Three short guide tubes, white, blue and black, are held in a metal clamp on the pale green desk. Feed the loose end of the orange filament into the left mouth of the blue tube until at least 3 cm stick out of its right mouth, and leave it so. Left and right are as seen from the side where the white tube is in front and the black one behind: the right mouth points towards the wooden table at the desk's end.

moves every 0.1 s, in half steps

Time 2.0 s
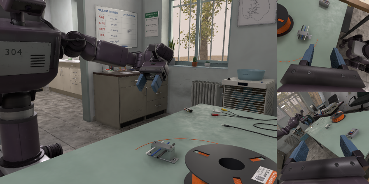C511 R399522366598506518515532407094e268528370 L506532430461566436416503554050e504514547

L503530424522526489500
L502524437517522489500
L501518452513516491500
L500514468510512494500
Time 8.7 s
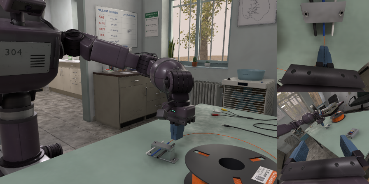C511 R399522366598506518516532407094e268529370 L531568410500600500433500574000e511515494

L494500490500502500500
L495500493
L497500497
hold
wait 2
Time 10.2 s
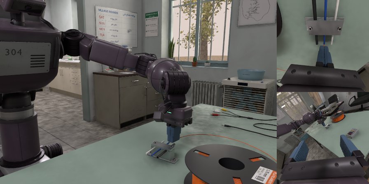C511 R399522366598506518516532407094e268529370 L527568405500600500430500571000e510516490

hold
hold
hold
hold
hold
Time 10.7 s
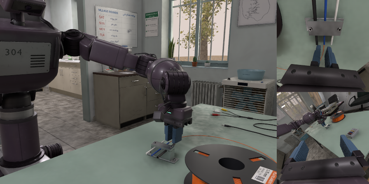C511 R399522366598506518516532407094e268529370 L527568405500600500430500571016e510516490

L505502507495506504514
L512504515490512508500
L521504522485518510500
L526504524482522514500
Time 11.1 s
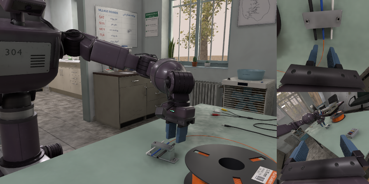C511 R399522366598506518516532407094e268529370 L530568408494600492437502578030e510516494

L530506527479524517500
L532506526477526519500
L535506525477528518500
L535506523477528518500
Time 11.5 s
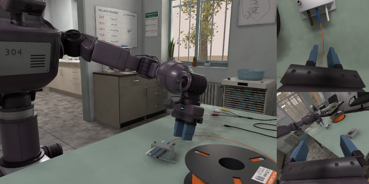C511 R399522366598506518516532407094e268529370 L537569414479596479453509588030e511518501

L536506522479526517500
L538504522479526517500
L540504519477528518500
L539504517477528519500
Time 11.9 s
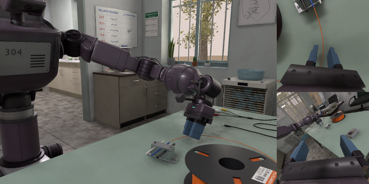C511 R399522366598506518516532407094e268528370 L544570418465589471467517593030e510520501

L537504512480526516500
L533502509482522514500
L524502508485518510500
L517502504490512508500
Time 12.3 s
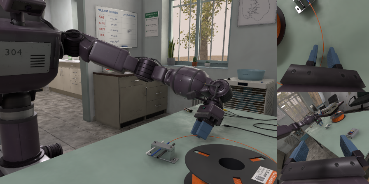C511 R399522366598506518516532407094e268528370 L552571421450580466481528594030e509520492

L509502501495506504500
hold
hold
hold
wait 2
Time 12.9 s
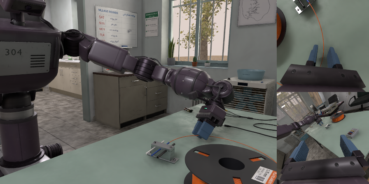C511 R399522366598506518516532407094e268529370 L552571421449579466483529594030e508519488

hold
hold
L499500498
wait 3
L500500500500500500470
hold
hold
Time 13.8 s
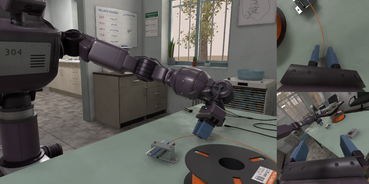C511 R399522366598506518516532407094e268529370 L552571420449579466482529594016e508519488

hold
hold
hold
L496500500500496500500
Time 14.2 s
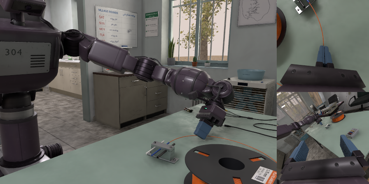C511 R399522366598506518516532407094e268529370 L552571420449579466482529594000e508519488

L489498500500486500500
L480498499500480500500
L475496497500478500500
L470496490500478500500
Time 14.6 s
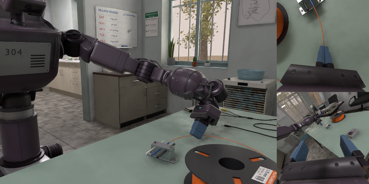C511 R399522366598506518516532407094e268529370 L548570419454579459469529591000e509522498

L469496486500478500500
L467496487500478500500
L466496485500478500500
L468496484500478500500
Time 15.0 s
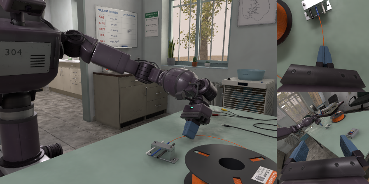C511 R399522366598506519516532407094e268529370 L541570416461579452455529585000e509525508

L469496482501480497500
L472498483501480497500
L473496480501480497500e498510516
L471498479502480499500
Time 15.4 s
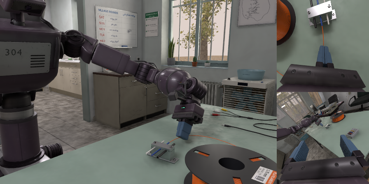C511 R399522366598506519516532407094e268529370 L535569413469580448445529578000e508526512

L472498477501482497500
L474496478501482497500
L477498479501484497500
L480498482501486497500
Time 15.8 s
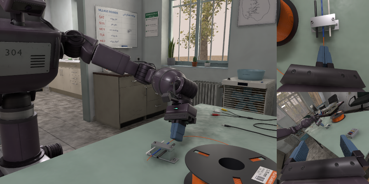C511 R399522366598506519516532407094e268529370 L529568407478581446435529570000e508527513

L486498486502490499500
L493498492500494500500
L497500497
hold
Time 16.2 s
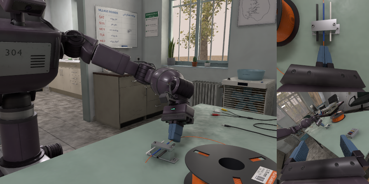C511 R399522366598506518516532407094e268529370 L528568406480581445432529568000e508527513

hold
hold
L500500500
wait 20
L500500500500500500516
hold
hold
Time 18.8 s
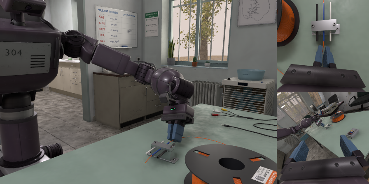C511 R399522366598506518516532407094e268529370 L528568406480581445432529568015e508527513

hold
L499494503501502502534
L500476506501506504500
L499452509502510510500
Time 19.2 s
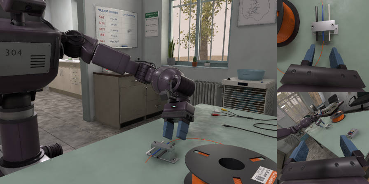C511 R399522366598506518516532407094e268529370 L528565407477581446434528570050e508526513

L495424508500514517500
L490406506500518522500
L485398501502520521500
L482406498502520521500
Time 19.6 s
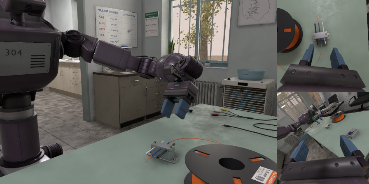C511 R399522366598506518516532407094e268529370 L525546408459577450440518578050e511519511

L486428497502516516500
L490456497500510511500
L495480498
L497494499
